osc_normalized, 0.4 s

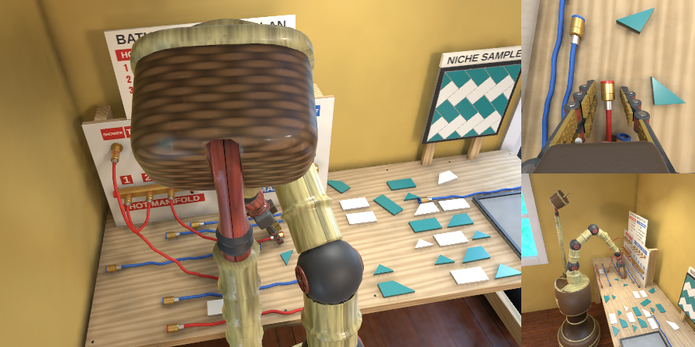R 573 -107 26, 10 -39 -92, -99 2 -11, 38. Base. Camera -318 268 1057, 73 -27 -62, -37 -93 -3

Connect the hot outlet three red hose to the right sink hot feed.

[0.001, -0.003, -0.009, -0.003, -0.009, -0.002, 1.00, 0.000, 0.000, 0.000]
